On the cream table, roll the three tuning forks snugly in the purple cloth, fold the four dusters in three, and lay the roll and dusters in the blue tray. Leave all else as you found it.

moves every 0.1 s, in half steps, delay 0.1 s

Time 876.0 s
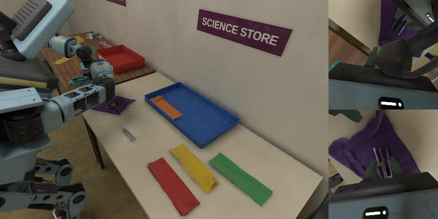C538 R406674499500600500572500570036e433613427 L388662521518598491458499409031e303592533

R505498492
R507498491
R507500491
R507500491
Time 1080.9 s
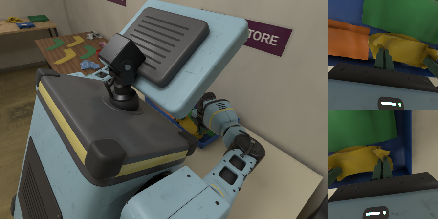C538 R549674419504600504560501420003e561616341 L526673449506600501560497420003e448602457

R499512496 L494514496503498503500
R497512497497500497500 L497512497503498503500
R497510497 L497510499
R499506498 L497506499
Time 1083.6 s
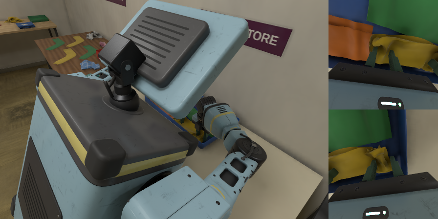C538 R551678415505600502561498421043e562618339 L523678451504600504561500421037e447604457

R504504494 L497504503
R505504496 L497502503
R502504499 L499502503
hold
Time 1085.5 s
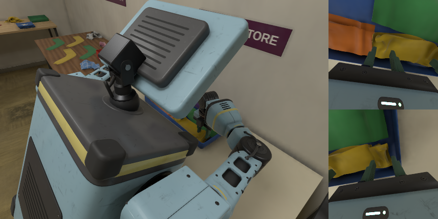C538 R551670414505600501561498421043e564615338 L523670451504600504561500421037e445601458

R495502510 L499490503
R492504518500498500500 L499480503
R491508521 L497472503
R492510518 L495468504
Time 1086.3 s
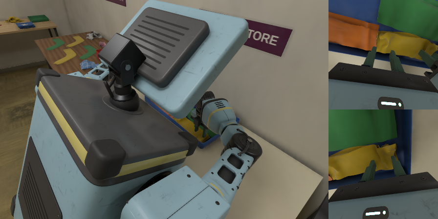C538 R549674419505600501561498421043e559616343 L520659453504600504561500421037e442597459

R501516502 L484474504
R498514501 L488480502
L494490500
hold
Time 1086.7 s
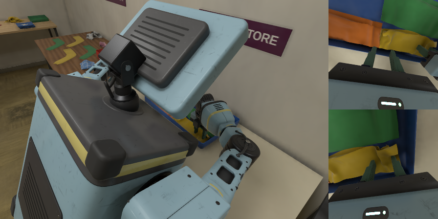C538 R549677419505600501561498421043e559618343 L518655453504600504561500421037e439594460

hold
L500500500
R502502499
R502504499
R500506500
R500506500
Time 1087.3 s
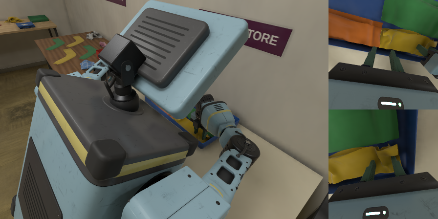C538 R549678419505600501561498421043e559618343 L518655453504600504561500421037e439594460

R500506500
R500506500500500500504
R502506499
R503508497500500500504
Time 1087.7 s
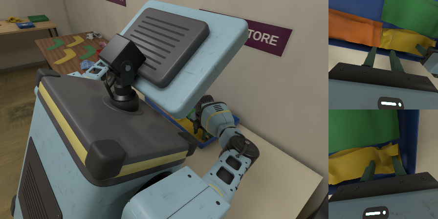C538 R549678419505600502561498421047e558619343 L518655453504600504561500421037e439594460

R505506496
R505506496499500498504
R504506494
R504506494500500500503
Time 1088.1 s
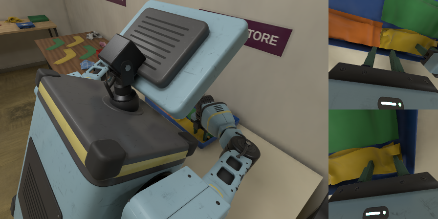C538 R549678418506600502561498421054e559619342 L517655453504600504561500421037e439594460

R504506494
R504506494500500500503
R504506494
R504504494
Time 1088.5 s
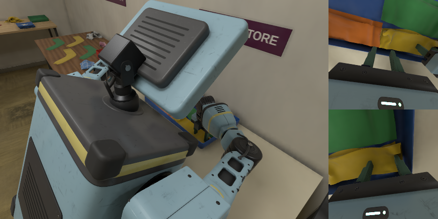C538 R550678418505600502562499421059e560619341 L517655453504600504561500421037e439594460

R503506497
hold
hold
R501494497
R501480497498500501495
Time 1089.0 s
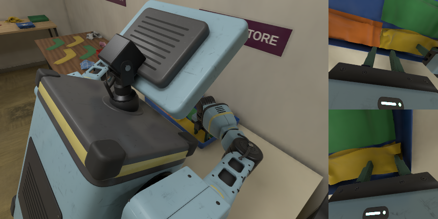C538 R550678417505600502562498421059e561619341 L518655453504600504561500421037e439594460

R500462500
R496450501500500500494
R494444500499500498493
R493442498500500500493
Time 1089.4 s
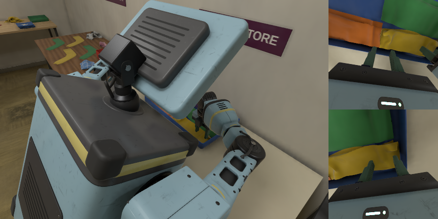C538 R550670417505600502561498421047e562615341 L518655453504600504561500421037e439594460

R494446496498500501500
R497452493
R495462493496500501500e504476500
R497472493497500503500e504480500
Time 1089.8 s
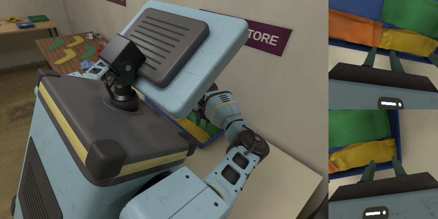C538 R549659416505600501561497421045e563610341 L518655453504600504561500421037e439594460

R499486496
R500496500
hold
R500500500
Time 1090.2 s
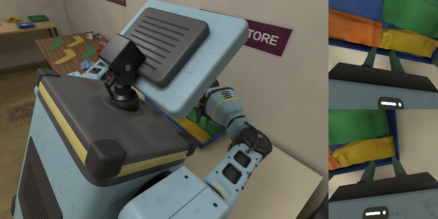C538 R548656415504600500562497421045e563608341 L518655453504600504561500421037e439594460

B499500500
B491500500
B476500500
B460500500
B450500499
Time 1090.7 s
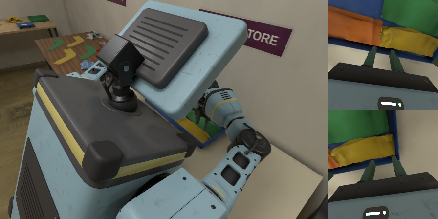C538 R545657412503600499561497421045e556608335 L514656450504600503561500421037e432594454

B448500499
B454500500
B467500500
B484500500
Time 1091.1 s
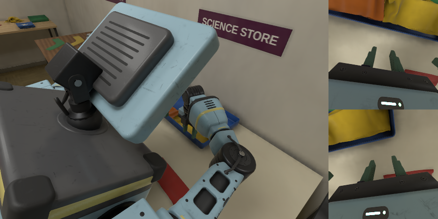C538 R527655397504600500561497421045e542608322 L497655435504600504561500421037e417594441

hold
hold
hold
hold
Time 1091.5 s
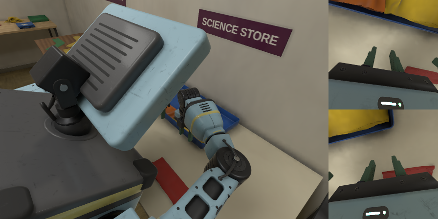C538 R527656396504600500561497421045e541608322 L496655435504600503561500421037e417594441

hold
hold
hold
R497502471 L500502472
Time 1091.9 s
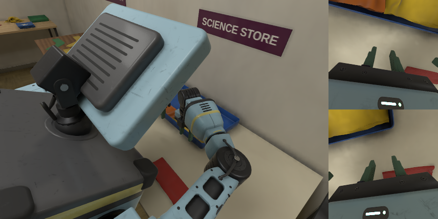C538 R526656396504600500561497421045e541608322 L496655434504600504561500421037e417594441

R496502439500502500500 L499502441499502503503
R496502418499504503500 L501502420
R496504412499504503497 L503504413499502503500
R494508406499502503500 L500508410497502503500
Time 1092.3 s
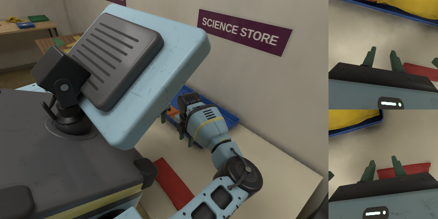C538 R525656381504600500560498420045e550612310 L496656419503600503560501420040e421594440

R492510402497502503500 L499510408497504503500e537498490
R494510400497504503500e538508425 L498512406497504503500
R494512401e539486423 L498512406497502503503
R494514406e534486427 L498514411
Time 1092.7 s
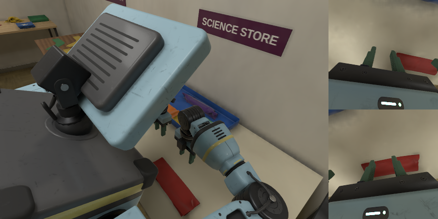C538 R524658363502600499559498419042e559614294 L496658402501600502558501419040e429595437

R494514412496502501500e525500431 L498516417499502503500
R494516423 L497518426
R496518433499502503500 L498520434
R496532439 L495532442
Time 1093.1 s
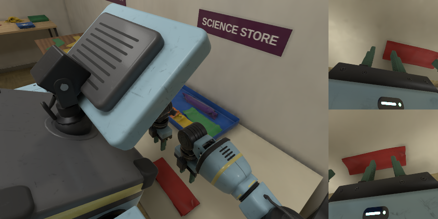C538 R523661345502600498558498418042e563615280 L496661384500600501558501418043e439597433

R496542446 L497540448
R496544456 L496544456
R499538468 L496538467501500502500
R498522484 L497522482
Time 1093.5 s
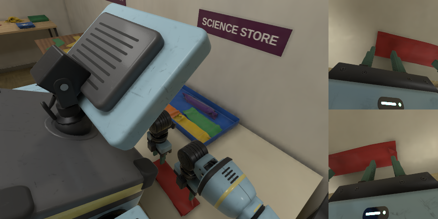C538 R522670334501600498557498418042e563619271 L495670374499600501558501418043e445603429

R500506494
hold
R500500500
hold
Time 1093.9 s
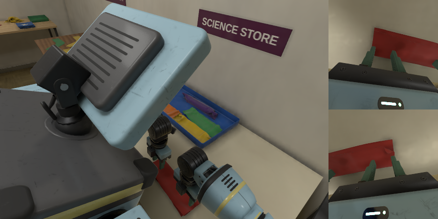C538 R522671333501600498557498418042e563620270 L495671372499600501558502418043e446603429

hold
R499508498 L503508503
R499518498 L506518504
R499522498 L506522504
R500520500 L505520502
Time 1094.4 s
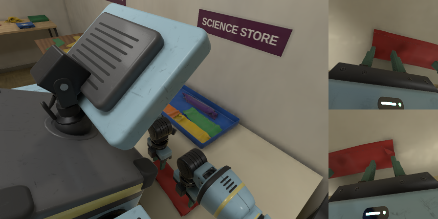C538 R522674333501600498557498418042e563621269 L496674373499600501558502418043e446605429

R500518500 L502518499
R500516500 L500516500
R500510500 L500510500
hold
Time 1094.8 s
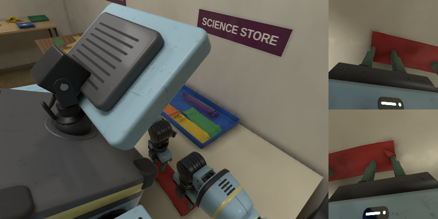C538 R522678333501600498557498418042e562623269 L496678373499600501558502418043e446607428

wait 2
R500500500 L500500500
R500504500 L500504500
R500508500 L500506500
R500508500 L500506500
R500508500 L500506500
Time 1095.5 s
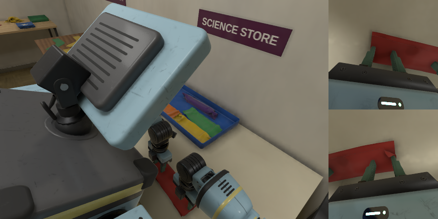C538 R522679333501600498557498418042e562624269 L496679373499600501558502418043e446608428

R500508500 L500506500
R500508500 L500508500
hold
hold
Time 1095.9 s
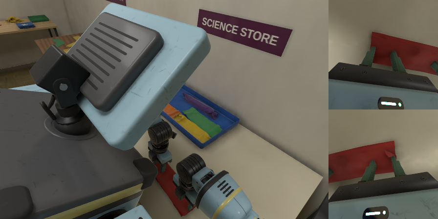C538 R522679333501600498557498418042e562624269 L496679373499600502558502418043e446608428

hold
hold
R500508500497500499500
L500506500
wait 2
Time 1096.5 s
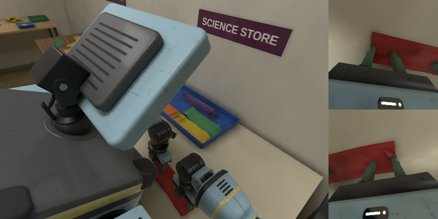C538 R522679333502600497557497418042e562624270 L496679373499600502558502418043e446608428

hold
R500508500500500500495 L500506500500502500495
R498508501 L501506497
R499508503500500500495 L503506497500500500495
R497508503 L502508495
